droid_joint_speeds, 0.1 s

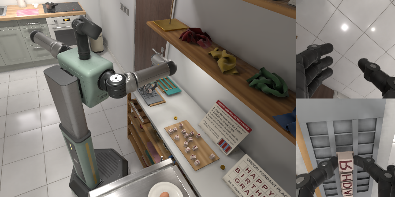R joints 95 22 -111 85 -68 12 -4, 559 -100 92, -6 9 -99, -92 39 9, 19, tips 0 -19 145, 23 86 142, 0 17 146, -23 77 145. L joints 46 99 -88 84 -49 9 0, 250 699 -5, -1 0 -100, -19 98 0, 40, tips 0 29 145, 23 -28 147, 0 -28 147, -23 -28 147. Torso joints 803. Base. Camera -474 -857 1104, 60 45 -66, 64 -76 6

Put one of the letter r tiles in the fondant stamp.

[-0.12, 0.08, 0.03, -0.09, 0.16, 0.08, -0.11, 0.98, 0.000, 0.000, 0.000, 0.000, 0.000, 0.000, 0.000, 0.000, 0.000, 0.000, 0.000, 0.000, 0.00, -0.01, 0.00, -0.03, 0.01, 0.01, -0.01, 0.68, 0.000, 0.000, 0.000, 0.000, 0.000, 0.000, 0.000, 0.000, 0.000, 0.000, 0.000, 0.000, 0.000, 0.000, 0.000, 0.00]
